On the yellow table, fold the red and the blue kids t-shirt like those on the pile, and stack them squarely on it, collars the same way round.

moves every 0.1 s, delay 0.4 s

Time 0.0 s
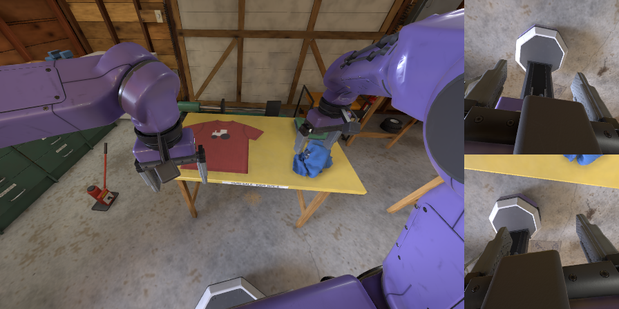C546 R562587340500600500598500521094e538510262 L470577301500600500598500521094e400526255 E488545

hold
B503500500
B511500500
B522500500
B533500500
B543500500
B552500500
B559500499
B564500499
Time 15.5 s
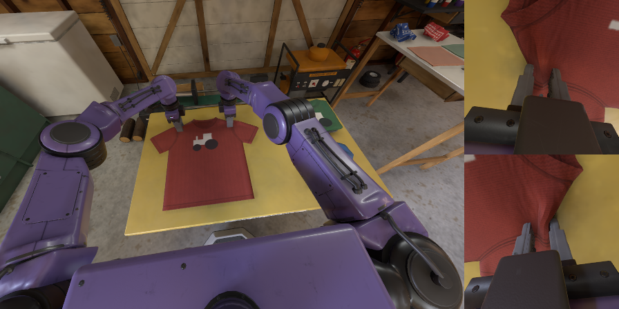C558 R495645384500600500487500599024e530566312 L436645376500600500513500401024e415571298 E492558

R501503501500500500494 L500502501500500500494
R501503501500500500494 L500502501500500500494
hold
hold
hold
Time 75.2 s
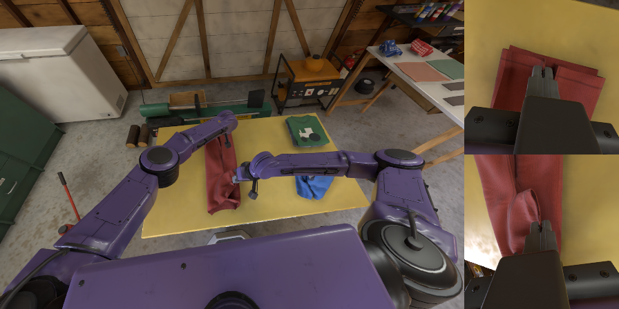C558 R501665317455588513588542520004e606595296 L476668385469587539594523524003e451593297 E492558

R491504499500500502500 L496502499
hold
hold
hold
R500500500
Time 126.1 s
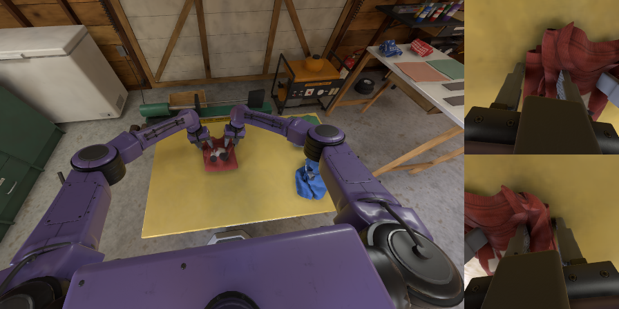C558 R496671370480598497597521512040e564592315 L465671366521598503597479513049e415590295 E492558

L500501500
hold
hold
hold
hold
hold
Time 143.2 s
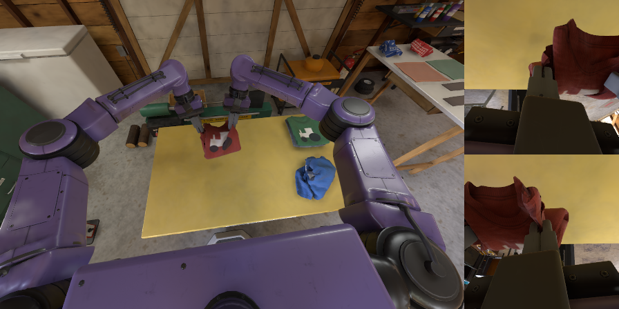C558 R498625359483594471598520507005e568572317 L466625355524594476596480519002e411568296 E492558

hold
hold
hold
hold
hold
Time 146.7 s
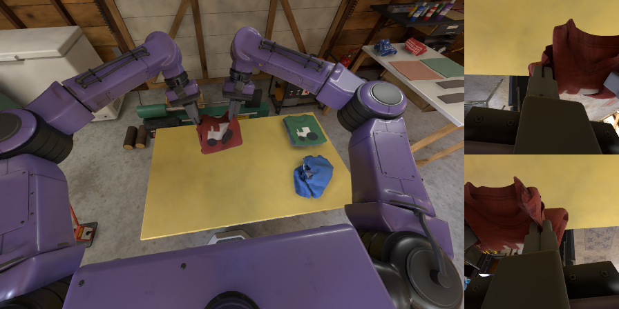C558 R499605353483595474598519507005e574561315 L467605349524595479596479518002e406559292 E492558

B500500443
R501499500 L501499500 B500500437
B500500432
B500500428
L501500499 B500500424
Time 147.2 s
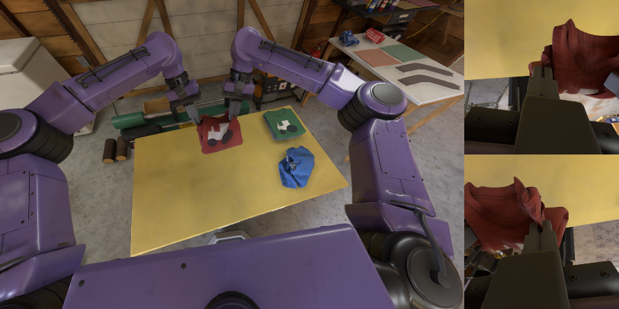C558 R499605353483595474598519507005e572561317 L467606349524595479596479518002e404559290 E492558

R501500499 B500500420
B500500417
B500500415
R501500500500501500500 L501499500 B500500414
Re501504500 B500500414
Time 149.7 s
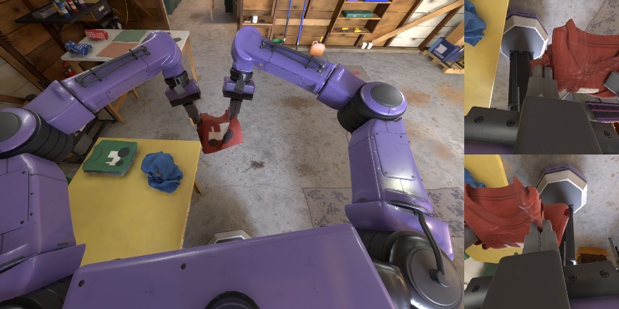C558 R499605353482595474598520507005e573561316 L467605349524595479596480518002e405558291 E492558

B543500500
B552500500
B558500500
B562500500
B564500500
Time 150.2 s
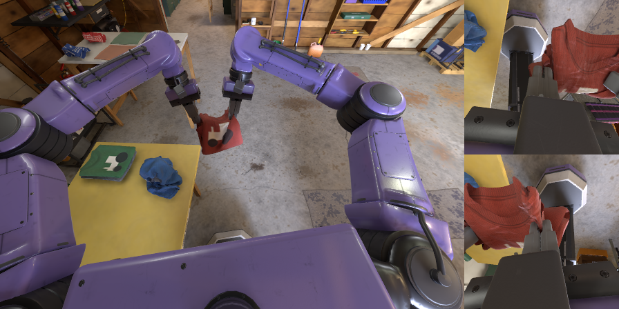C558 R498604354483595474598520507005e574561315 L467605349524595480596479518002e406559291 E492558

B563500500
B559500500
B553500500
B545500500
B535500500
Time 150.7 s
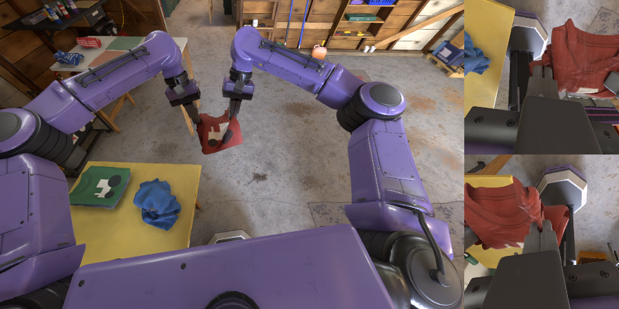C558 R499605353483595474598520507005e574561312 L467605349524595479596480518002e406558289 E492558

B523500500
hold
R501498496 B501500504
B499500511
B500500521
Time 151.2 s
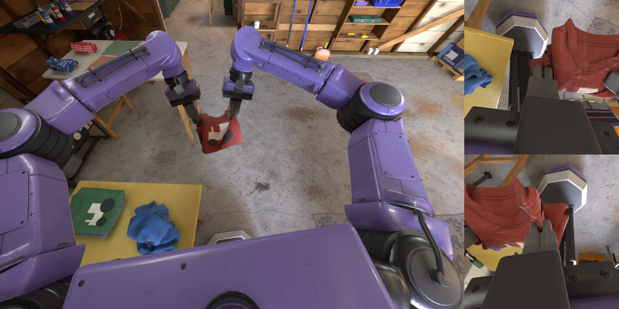C558 R499605353483595473598520507005e574561313 L467605349524595479596480518002e406558290 E492558

L498501501 B500500530
R497501503 L497502502 B500500538
B500500546
B500500553
L499498498 B500500560
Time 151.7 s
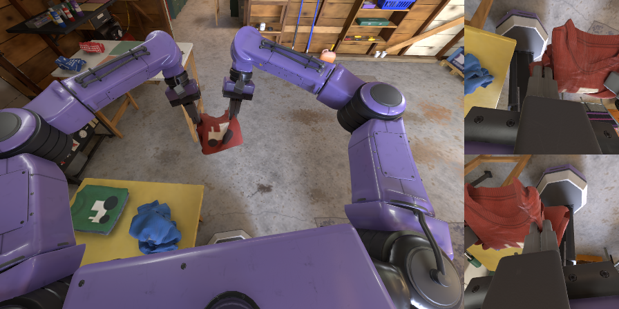C558 R498605353482595474598520507005e574561315 L467605349524595479596480518002e406558294 E492558

R499500499 L499499499 B500500566
R499501500500499500500 B500500571
B500500575
L499500499 B500500579
B500500582
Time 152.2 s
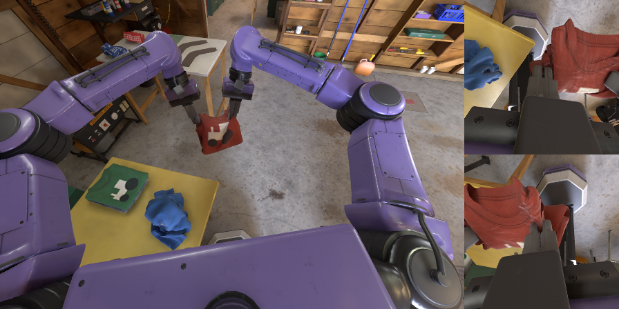C558 R498605353482595474598520507005e575561314 L467605349524595479596480518002e407558294 E492558

L499499499500499500500 B500500584
R500499499 B500500585
B500500585
B500500584
B500500582
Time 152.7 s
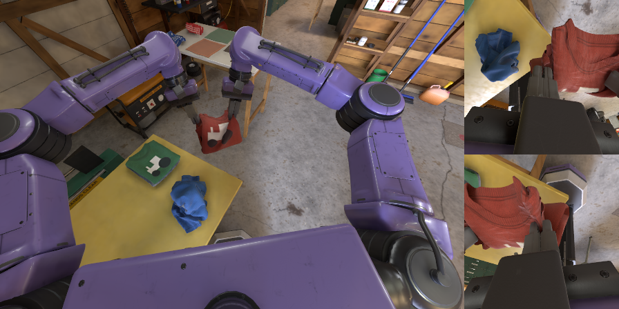C558 R498605353483595473598520507005e576561313 L467605349524595479596480518002e407558294 E492558

B500500579
B500500575
L501500499 B500500570
B500500564
B500500558
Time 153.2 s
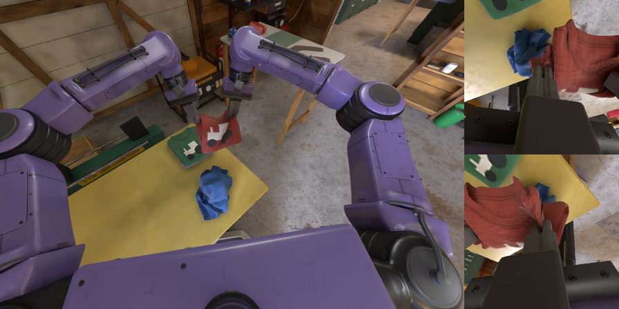C558 R498605353483595473598520507005e573561315 L466605349524595479596479519002e405558291 E492558

B500500551
L501499500 B500500543
B500500535
R502500500 L502499500 B500500527
B500500518
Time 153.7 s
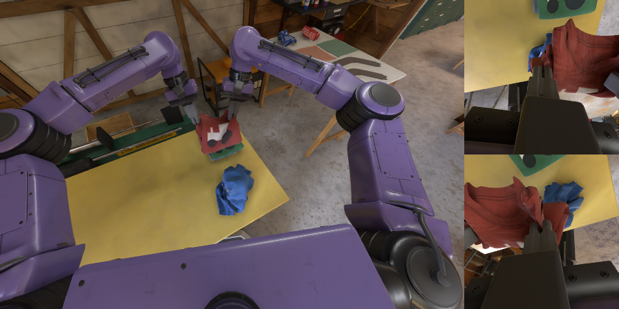C558 R498605353483595474598520507005e575561314 L467605349524595479596479519002e407558293 E492558

B500500509
R502500500 L502500500
hold
hold
hold
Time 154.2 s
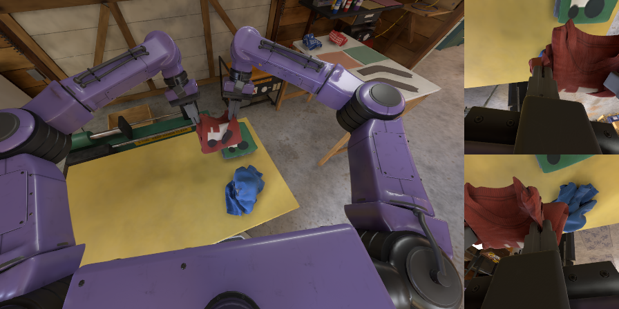C558 R498605353483595474598520507005e574561315 L467605349524595479596479519002e406558292 E492558

hold
hold
hold
hold
hold
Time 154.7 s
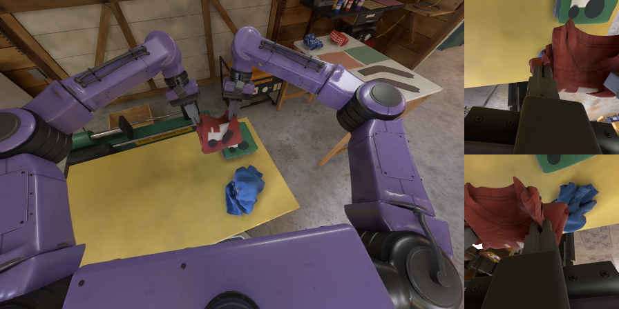C558 R499605353483595474598520507005e573561315 L467605349524595479596480519002e405558292 E492558

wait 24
R506505507501498500500 L507505505501498500500
R512510514503496501500 L513510510503496501500
R517515519504495501500 L518515514504495501500
R518515520504494501500 L519515515504495501500
R518515520504495501500 L519515515504495501500
R517514520504495501500 L517514514504495501500
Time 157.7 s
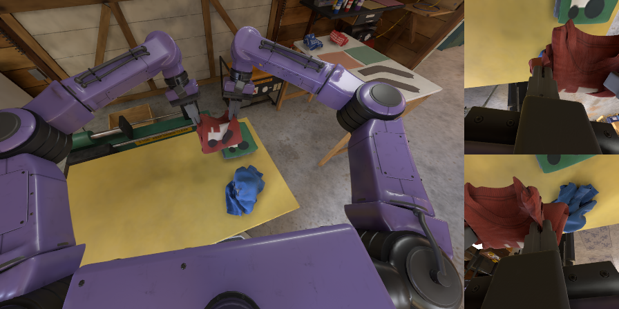C558 R499605354483595474598520508005e573561315 L468605349524595480596479519002e406558292 E492558

R517514520504495501500e503512501 L517515514504494501500e514510506
R517515520504494500500e500512501 L518515514504494501500
R517515520504494500500e501512500 L519515515504495501500
R517515520505494500500 L518514515505495501500
R517514520505495501500 L518514514505495500500
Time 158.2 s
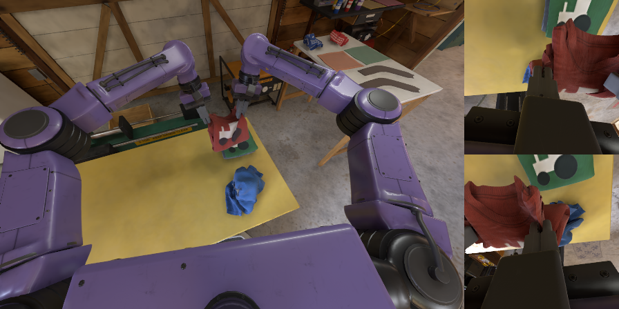C558 R507613364483596478596521517005e576566316 L476613356524596487595480526002e414561296 E492558

R517514519504495501500 L518515513505495500500
R516514519504495501500 L518515514504495501500
R516514519504495501500 L516514514504495501500
R511510513503496500500 L511509510
hold
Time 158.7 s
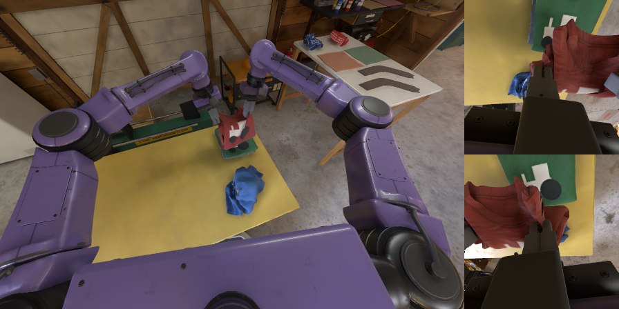C558 R515620373484597483594521527005e576571316 L485620363523597496592479532002e422565299 E492558

L501500500
R499499499
hold
hold
hold
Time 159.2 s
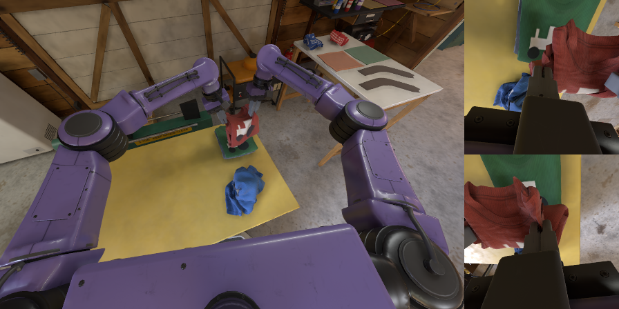C558 R520625379484598486592520533005e575573316 L490625367522597501591479536002e427566299 E492558

hold
hold
hold
hold
hold
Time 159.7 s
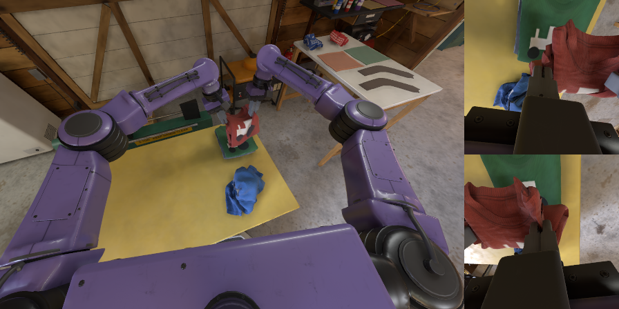C558 R520624379484598486592520533005e575573316 L490625367522597501591479536002e427566300 E492558

hold
hold
hold
hold
R499505493 L499506493
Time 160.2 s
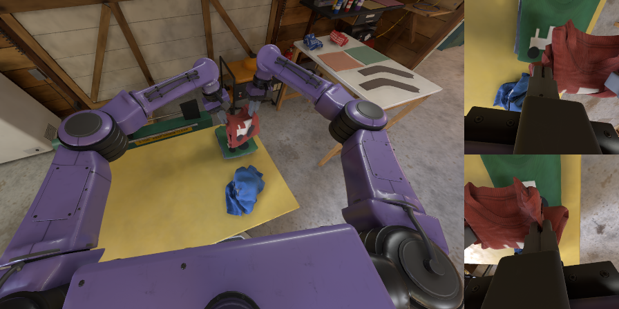C558 R520624379484598486592520533005e575573316 L490624367522597501591479536002e428566300 E492558

R497512487 L497512486
R496516483e514510496 L496516483
R496516485 L495516485
R496515489 L496516489
R497515493 L497515493
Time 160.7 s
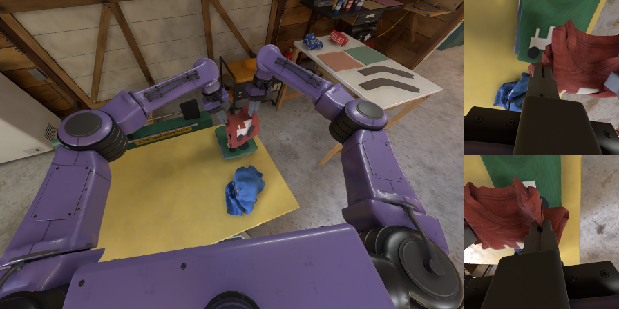C558 R520625378484598486592520533005e576573316 L490625367522597501591479536002e427566300 E492558

R498516496 L498515497500499500500
R498515499501500501500 L498515499
R498514505503500501500 L498515504502500501500
R497514510503500501500 L497514509503500501500e502510501
R497514514504499501500e490511502 L496513514504500502500e507511501
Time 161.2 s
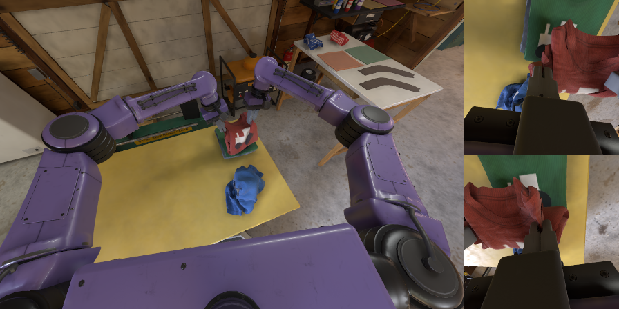C558 R519631372484598486592520533005e580576315 L488631361523597501591479536002e420567299 E492558

R496513517504500502500 L496513517
R496514517504500501500 L496514518504500501500
R496513516504500501500 L496514517504500501500
R497514515504500501500 L496514515504500501500
R497514514504500501500 L496514513503499501500
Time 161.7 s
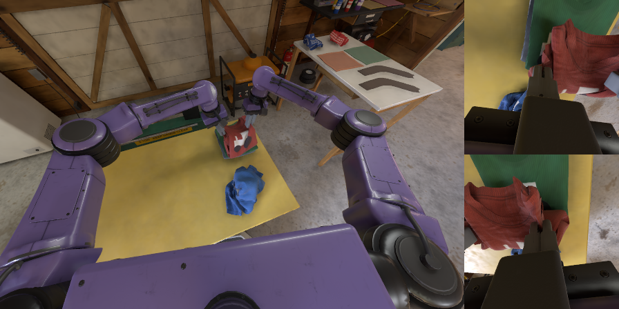C558 R517639375483598489592520533005e578580315 L487639364521598504591479535002e421572299 E492558

R498514514503499501500 L497514513503499501500
R498514513503499501500 L498514514504500502500
R498514513504500501500 L498515514
R498514512504500501500 L499514512503500501500
R499510508 L499509508
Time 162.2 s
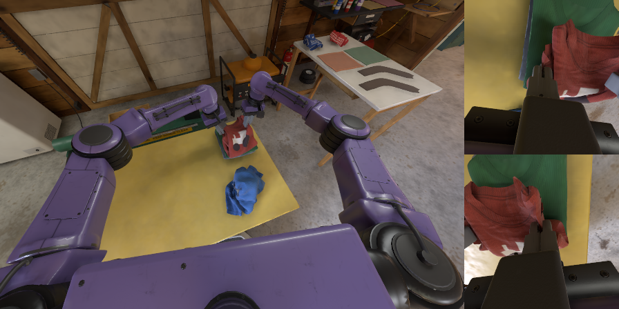C558 R516646382481598494592520534005e573584316 L486646371520598508591479534002e426576300 E492558

hold
R500500501 L499500501501500500500
hold
hold
hold
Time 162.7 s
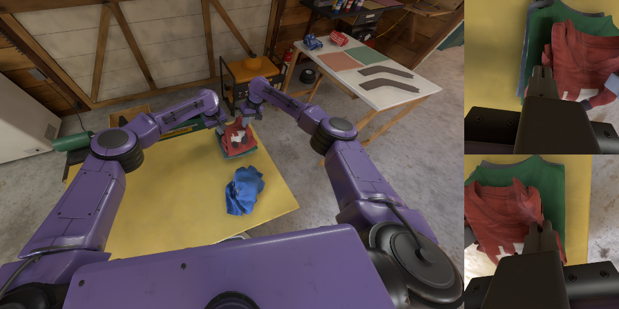C558 R515652388479598499591520535005e567586316 L485652376518598513592479533002e431580300 E492558

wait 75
R500503503501500501500 L500503503501499501500
R499507506502500501500 L499507505502499501500
R499509507503500501500 L499510507502500501500
R499510507503499501500 L500510507503500501500
R500510506503499501500 L500510506503500501500
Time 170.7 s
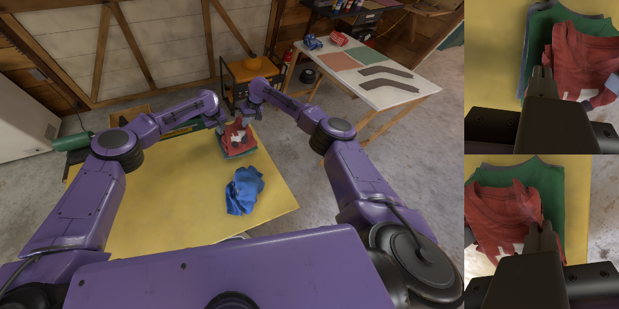C558 R515652388479598499591520535005e567587316 L485652377518597514592479533002e431580300 E492558

R500510505503500501500 L500510505503500501500
R500510504 L500510504502500501500
R500511503502500500500 L500510503e504509498
R500511502 L500511502502500501500
R500511501502499501500 L500511501
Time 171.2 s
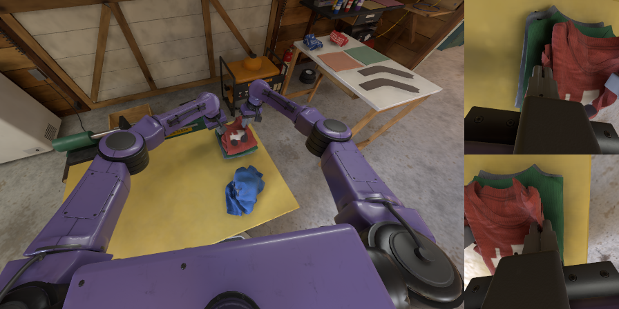C558 R515656391477597503591520536005e565589316 L484657380516597517592479533002e434583300 E492558

L500507500
R501506500501500500500
hold
hold
R500505500
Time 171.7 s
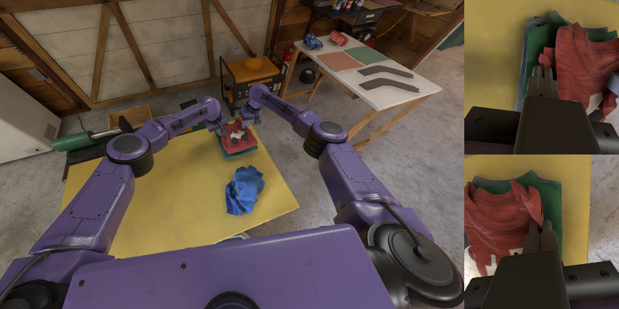C558 R515660392477597505591520537005e564590316 L484660381515597520592479532002e436585300 E492558

hold
hold
L500501502
hold
L501501502
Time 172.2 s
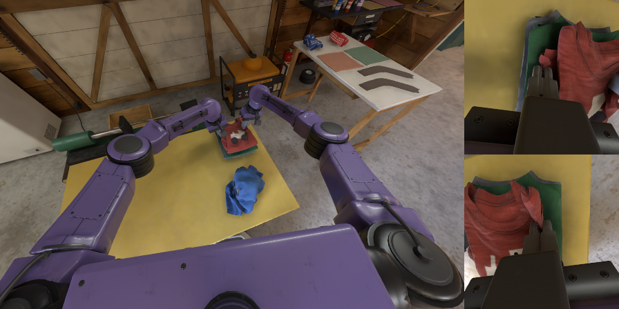C558 R515660393476597506591520536005e565590316 L484661381515597520592479532002e436586300 E492558

hold
hold
L500501501
hold
hold
hold
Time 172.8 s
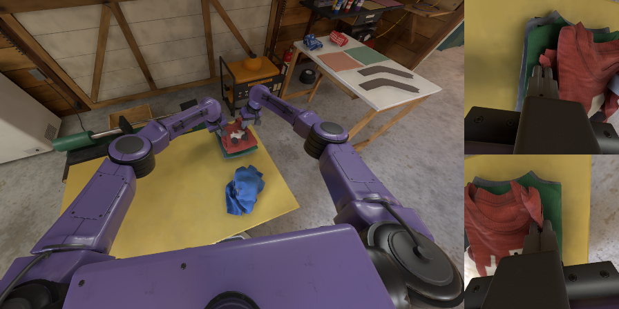C558 R515660393476597506591520536005e564590316 L484661381515597520593479532002e437586300 E492558

L500501501
hold
hold
hold
hold
R500505500500499500521 L500501501500500500524
R500505500500500500500
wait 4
R500501500
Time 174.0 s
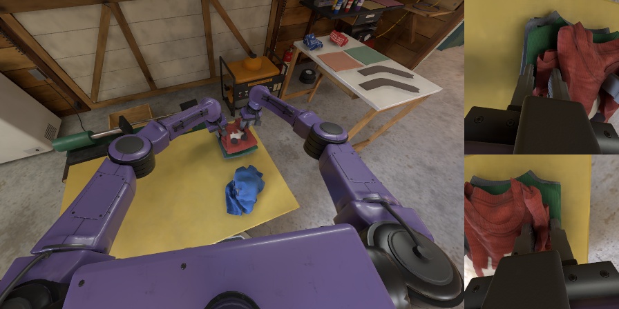C558 R515661392476597506591520537026e564590316 L484661381515597520592479532026e436586300 E492558

R502494500 L498493499
R505483501e508495501 L495482498
R509474501e513492502 L492473495
R512470500e516490501 L491471492
R514471496e522489500 L493472488
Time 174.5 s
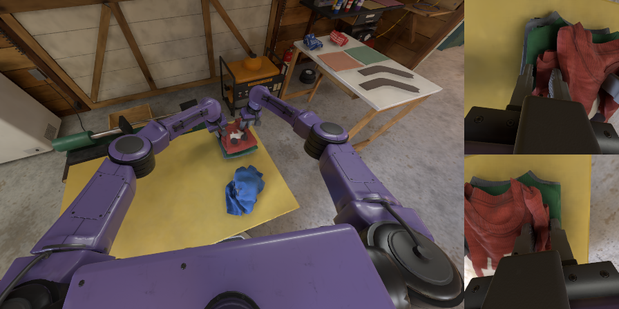C558 R515661392476597506591520536026e564590316 L484661381515597520592479532026e436586300 E492558

R516473492500500500508 L495473484500500500508
R518475487 L496476479
R519476484499500500515 L497477475499500500508e472481493
R518478481499500499500 L497479473e475482493
R515481480499500499504 L497480473498500500505e477484492
